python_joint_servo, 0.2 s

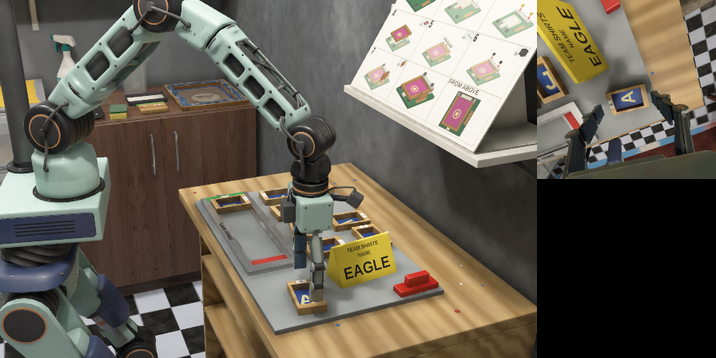R joints 26 41 -10 90 9 50 -43, 491 -297 64, 0 1 -100, 6 -100 -1, 100. Torso joints 379. Camera 256 -1281 723, 15 90 -41, 99 -16 0
arm.servo_j([0.461, 0.716, -0.166, 1.565, 0.152, 0.875, -0.742])
arm.gripper.move(0.100)
torso.move(0.379)

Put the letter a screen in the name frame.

arm.servo_j([0.460, 0.730, -0.166, 1.572, 0.151, 0.854, -0.742])
